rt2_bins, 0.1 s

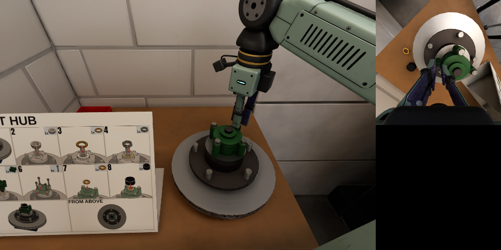R 602 -102 209, 0 0 -100, -84 55 0, 12. Base. Camera 241 6 488, 76 5 -64, 7 -100 0

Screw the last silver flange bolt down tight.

0 128 128 128 128 128 128 242 128 128 128
